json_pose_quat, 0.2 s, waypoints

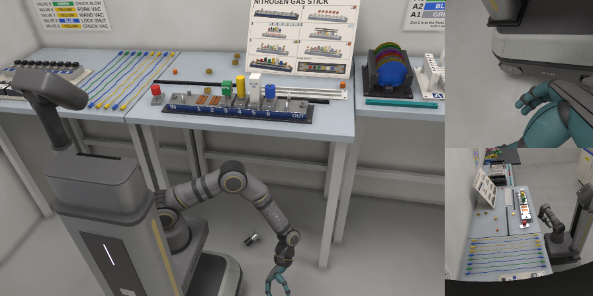R 0 -402 347, -73 -44 -52, -3 78 -62, 56, tips 13 5 104, 17 74 105, 3 73 105. Base. Camera -613 -476 1509, 74 27 -62, 27 -96 -9
{"arm": {"position": [0.000, -0.402, 0.347], "rotation": [0.383, -0.119, -0.863, 0.306], "gripper": 0.056, "thumb": [0.013, 0.005, 0.104], "index": [0.017, 0.074, 0.105], "middle": [0.003, 0.073, 0.105]}, "base": [0.000, 0.000, 0.000]}

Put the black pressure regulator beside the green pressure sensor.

{"arm": {"position": [0.000, -0.402, 0.322], "rotation": [0.380, -0.121, -0.863, 0.308], "index": [0.018, 0.075, 0.105], "middle": [0.003, 0.074, 0.105]}, "base": [0.000, -0.001, 0.000]}
